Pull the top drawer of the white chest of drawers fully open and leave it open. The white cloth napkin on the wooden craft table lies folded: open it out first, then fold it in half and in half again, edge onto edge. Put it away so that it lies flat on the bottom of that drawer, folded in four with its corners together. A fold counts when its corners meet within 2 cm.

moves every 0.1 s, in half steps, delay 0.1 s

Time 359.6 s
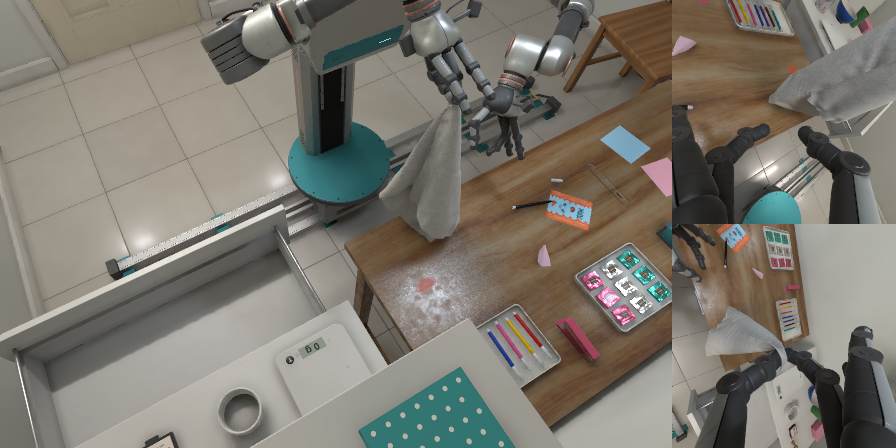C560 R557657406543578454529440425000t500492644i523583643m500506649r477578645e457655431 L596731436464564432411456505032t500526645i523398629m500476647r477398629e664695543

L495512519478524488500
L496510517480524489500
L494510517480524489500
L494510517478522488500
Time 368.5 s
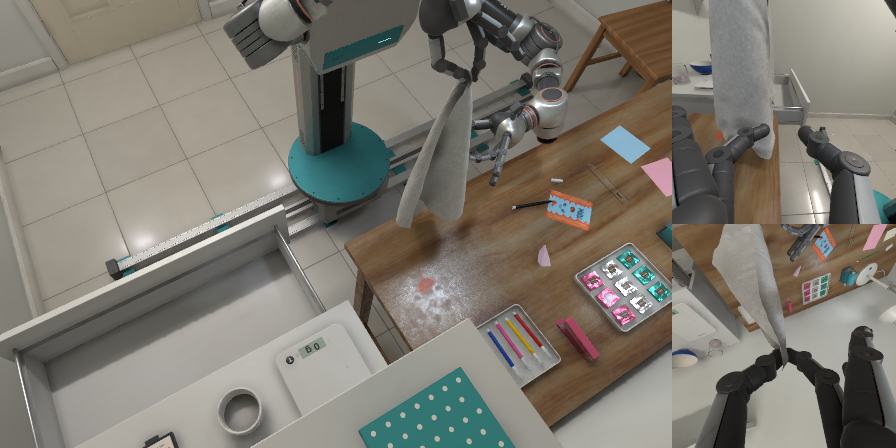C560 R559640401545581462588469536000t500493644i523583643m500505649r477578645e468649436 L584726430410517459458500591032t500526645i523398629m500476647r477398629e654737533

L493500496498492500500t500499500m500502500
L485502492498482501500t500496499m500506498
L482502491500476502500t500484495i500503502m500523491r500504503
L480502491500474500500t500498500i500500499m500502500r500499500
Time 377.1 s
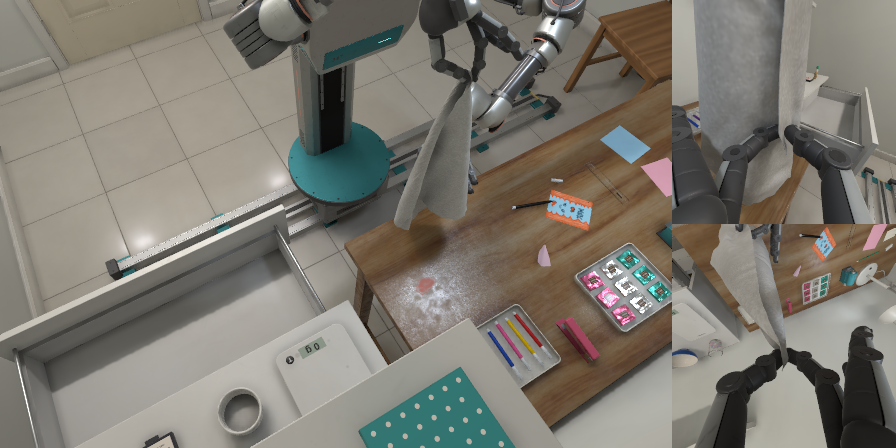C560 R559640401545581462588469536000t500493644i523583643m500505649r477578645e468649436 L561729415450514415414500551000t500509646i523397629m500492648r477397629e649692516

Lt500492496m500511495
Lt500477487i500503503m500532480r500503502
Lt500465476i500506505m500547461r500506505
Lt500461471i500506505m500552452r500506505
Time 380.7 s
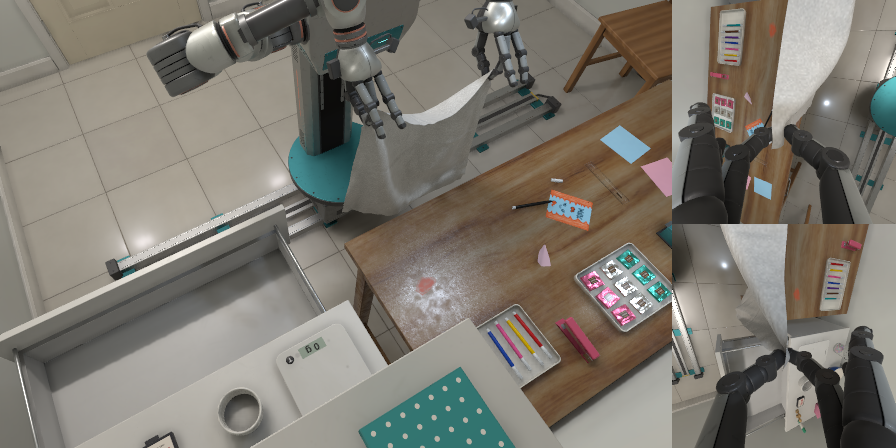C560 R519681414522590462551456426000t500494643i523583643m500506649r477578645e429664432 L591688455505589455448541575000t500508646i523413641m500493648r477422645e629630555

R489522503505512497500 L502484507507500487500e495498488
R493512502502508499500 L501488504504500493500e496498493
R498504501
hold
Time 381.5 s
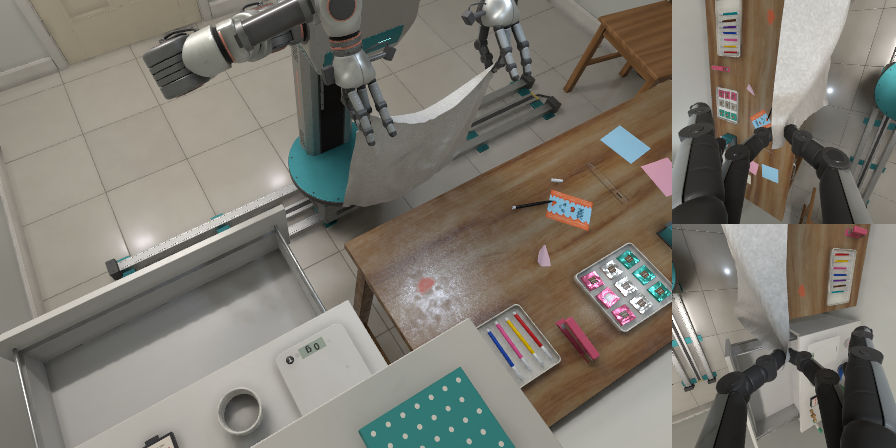C560 R517685415521591463544458421000t500494643i523583643m500506649r477578645e426666433 L592685457512590458451542577000t500508646i523413641m500493648r477422645e628630552

hold
hold
hold
hold
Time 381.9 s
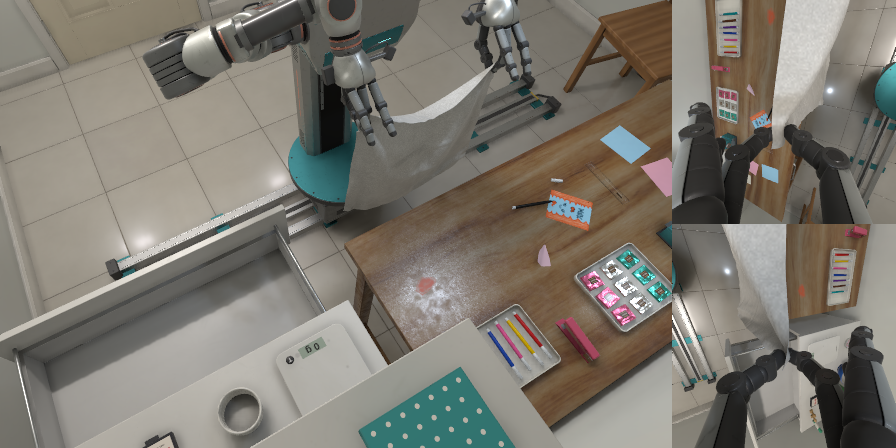C560 R517685415521591463544458421000t500494643i523583643m500506649r477578645e426666433 L592685457512590458451542577000t500508646i523413641m500493648r477422645e628630552

hold
hold
hold
hold
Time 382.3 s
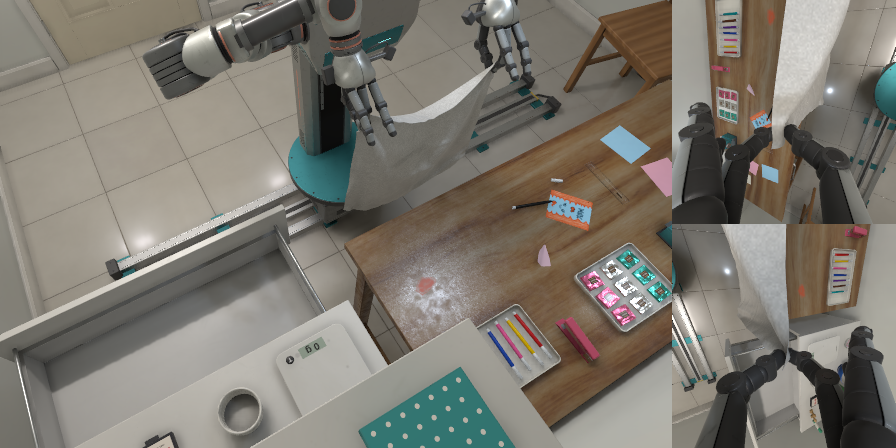C560 R517685415521591463544458421000t500494643i523583643m500506649r477578645e426666433 L592685457512590458451542577000t500508646i523413641m500493648r477422645e628630552

hold
hold
hold
hold
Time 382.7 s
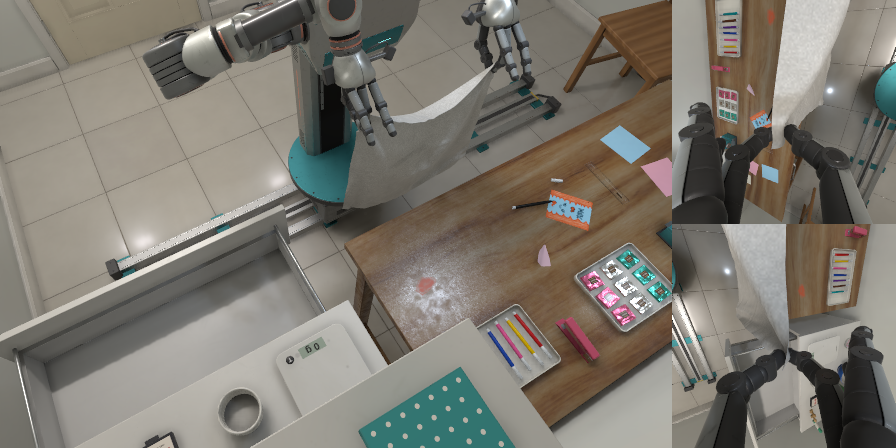C560 R517685415521591463544458421000t500494643i523583643m500506649r477578645e426666433 L592685457512590458451542577000t500508646i523413641m500493648r477422645e628630552

hold
R501520496 L503520497e513514489
R500542492 L508542494e528528478
R501560486 L513560491e536538470
R504570483 L513570489e532538469
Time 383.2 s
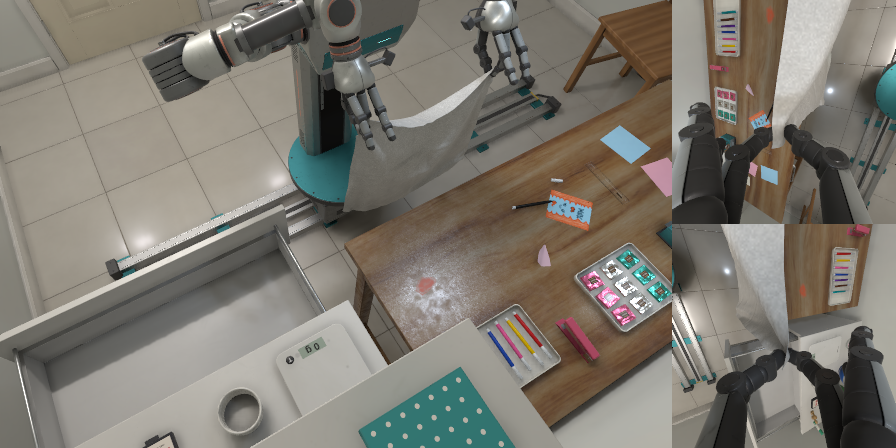C560 R517688415521591463544458421000t500494643i523583643m500506649r477578645e425668432 L592688456512590458451542577000t500508646i523413641m500493648r477422645e631633550

R505574479 L515574483e522530470
R509572473 L518572478e514524470
R515566463498500500500 L523566466e508524467
R522558454 L528558455499500498500
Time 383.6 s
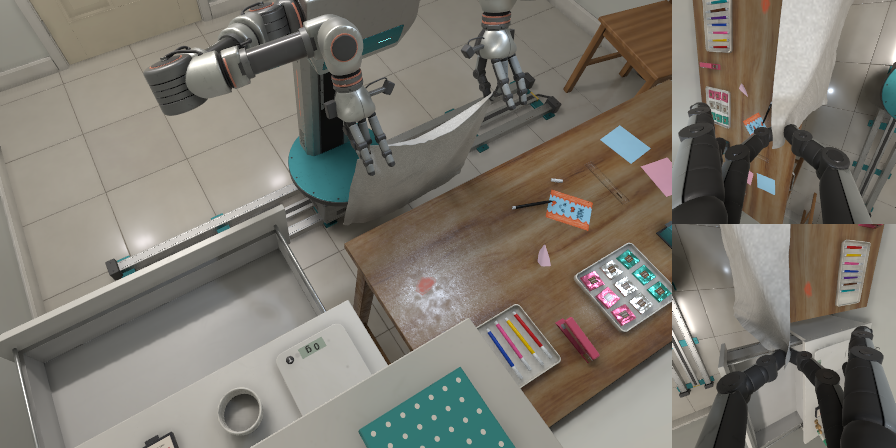C560 R518705409521591463544458421000t500495643i523583643m500506649r477578645e424676429 L596705452512590458451542577000t500508646i523413641m500493648r477422645e637639544

R528548445497500497500e518522486 L531548448497500497500
R531542442e520516486 L532542444496500499500
R531536440497500497500 L533536440496500499500
R534532436 L534532436496500499500
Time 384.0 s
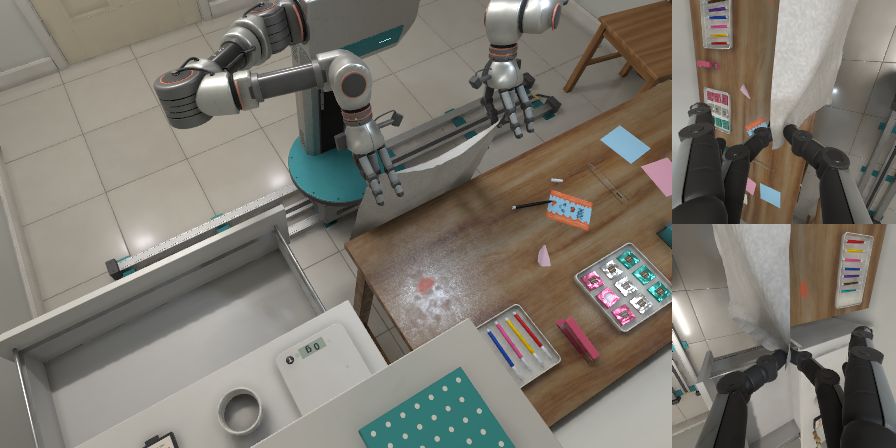C560 R524716398521590462544456422000t500495643i523583643m500506649r477578645e428681426 L602716442513590457452543576000t500508646i523413641m500493648r477422645e638645535

R537528435495500497500 L537526435494500499500
R537520433 L537522435495500497500
R537512433495500497500 L535514432495498497500e491522463
R537506433493500496500 L535506432495498497500e488522464
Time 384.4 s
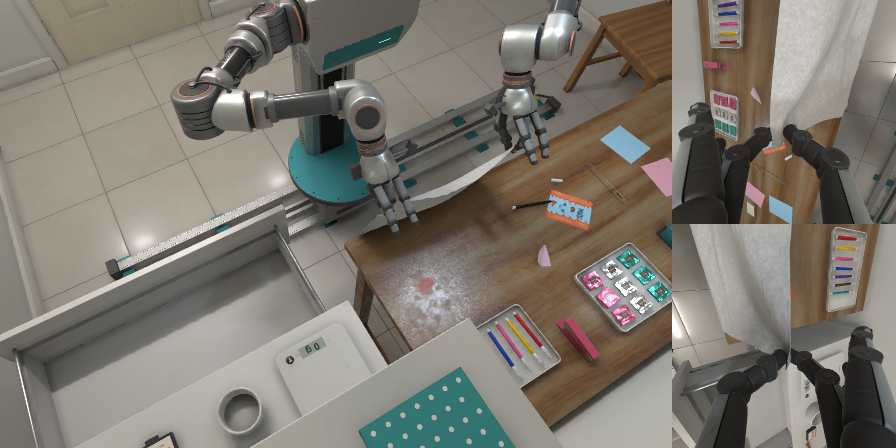C560 R532722384523589460543454422000t500495643i523583643m500506649r477578645e436685423 L611723427514588455452546575000t500508646i523413641m500493648r477422645e638653526

R538500431493500496500 L537500433493500496500e490526465
R538494431493500496500 L538494431492500498500e490526467
R538488431493500496500 L538490431492498498500
R538486431493500496500e549494494 L537488433493498496500
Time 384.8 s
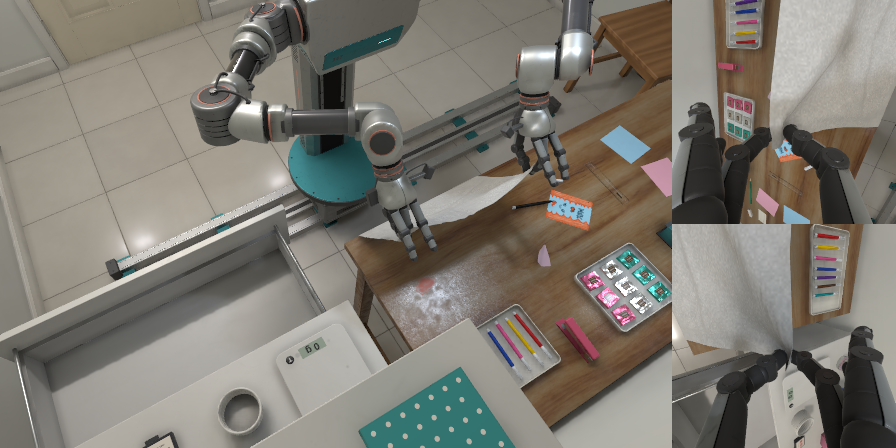C560 R541723369524587457542450424000t500495643i523583643m500506649r477578645e445686420 L619723412516586452453549573000t500508646i523413641m500493648r477422645e636658518

R537486435493500496500 L535488434493500496500
R536486439493500496500 L532488438492500498500
R532488446493500496500 L530490446492500498500
R526488453493500496500 L526490453493500496500
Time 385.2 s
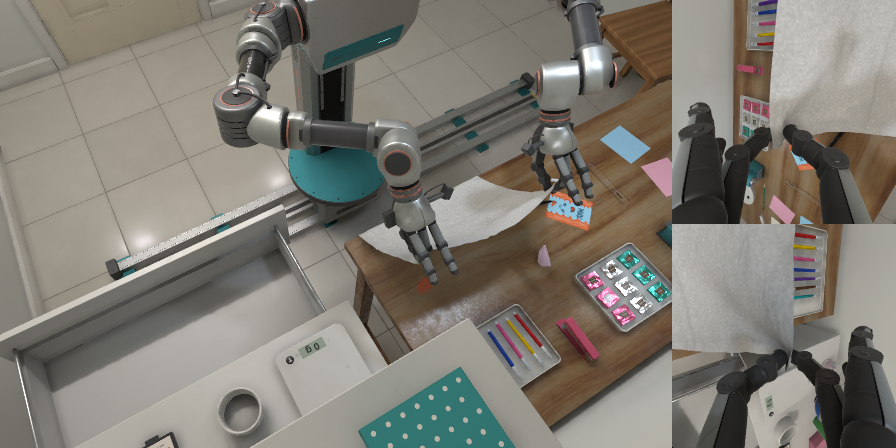C560 R548721354526584453541446426000t500495643i523583643m500506649r477578645e457686419 L627721398517584448453553570000t500508646i523413641m500493648r477422645e632665510

R519490464 L519492464
R514494475497500497500 L513494474
R508496485 L508498485
hold
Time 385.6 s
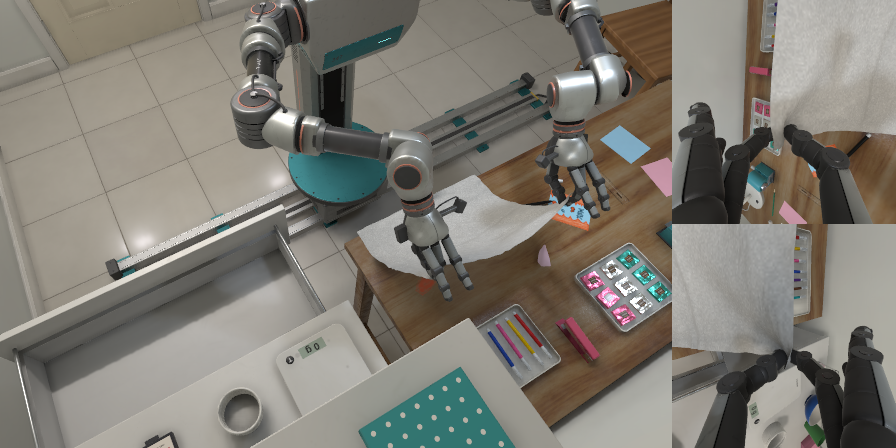C560 R553719346528582451540443428000t500495643i523583643m500506649r477578645e465686419 L632719390519582446454556569000t500508646i523413641m500493648r477422645e629670504

L500498500498498500500
hold
hold
L500502500
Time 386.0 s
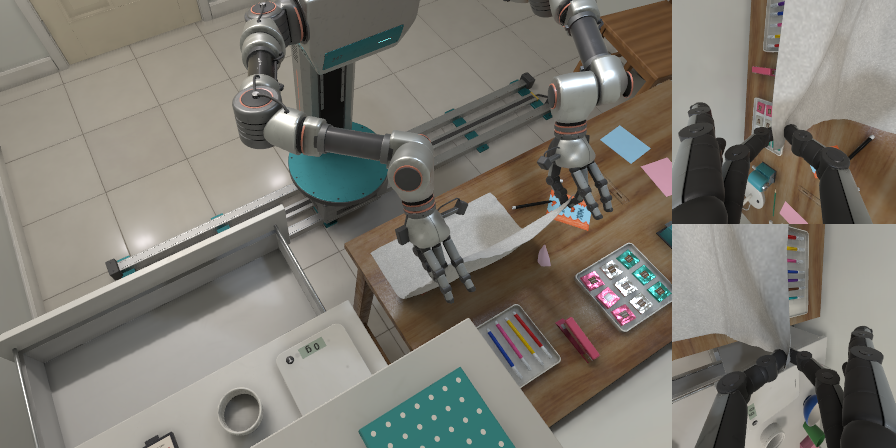C560 R554719346528582450540443428000t500495643i523583643m500506649r477578645e465686419 L632719389519582446453556568000t500508646i523413641m500493648r477422645e629670503

hold
hold
hold
hold
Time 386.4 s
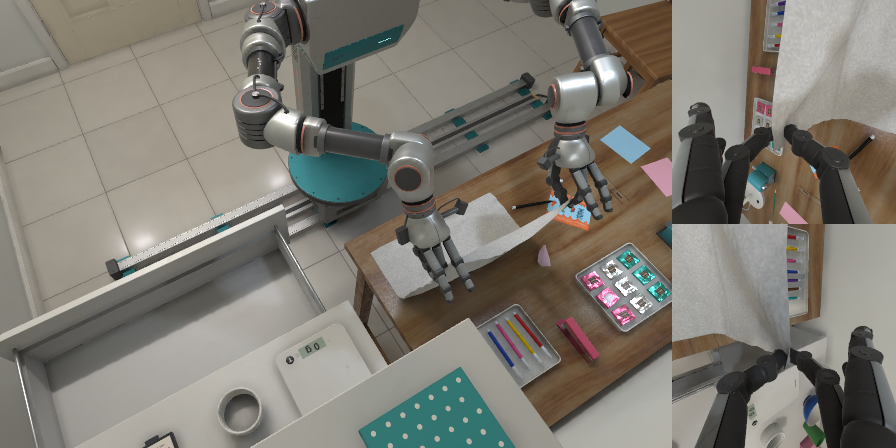C560 R554719345528582450540443428000t500495643i523583643m500506649r477578645e465686419 L632719389519582446453556568000t500508646i523413641m500493648r477422645e629670504

hold
hold
hold
hold
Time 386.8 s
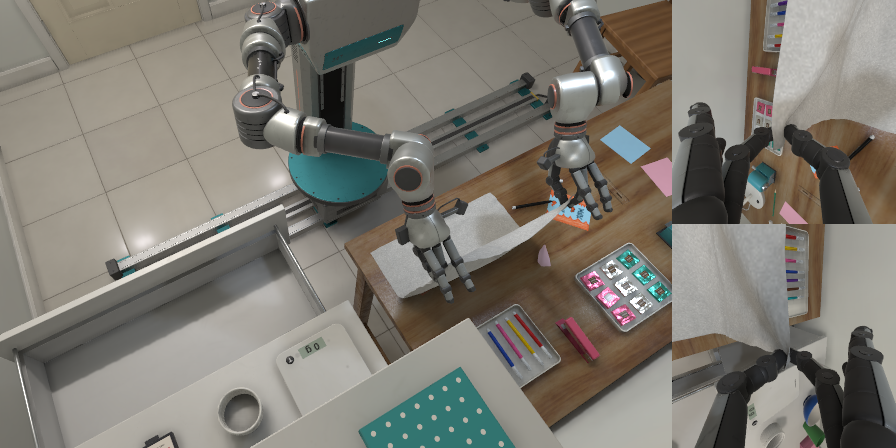C560 R554719345528582450540443428000t500495643i523583643m500506649r477578645e465686419 L632719389519582446453556568000t500508646i523413641m500493648r477422645e629670504

hold
hold
hold
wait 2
R502516500502500500500 L504514499
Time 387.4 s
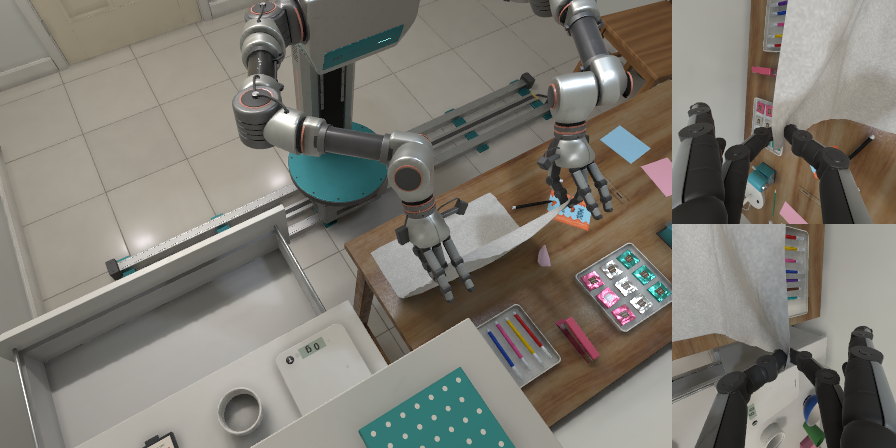C560 R554719345528582450540443428000t500495643i523583643m500506649r477578645e465686419 L632719389519582446453556568000t500508646i523413641m500493648r477422645e629670504

R503532503503500503500 L507530498504502501500
R502544509505500503500e498508500 L506544501506502501500
R495544519507500504500 L501546513507500504500
R484534531509500504500 L493536529509500504500
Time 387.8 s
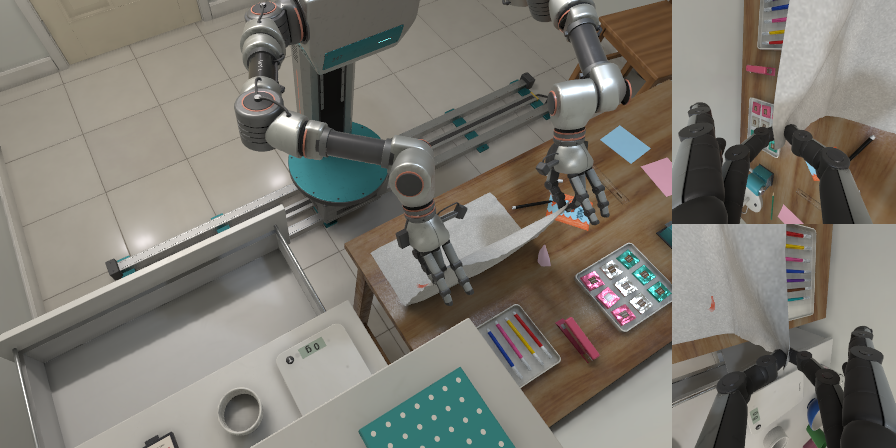C560 R554725346527584452541445427000t500495643i523583643m500506649r477578645e465688418 L633725389518583447454554570000t500508646i523413641m500493648r477422645e629673503

R477524542509500504500 L482524541509502504500
R474520545509500504500 L476518546509502504500
R474520545509500504500 L476520546509502504500
R475524541509500504500 L479524542509500504500e514486520
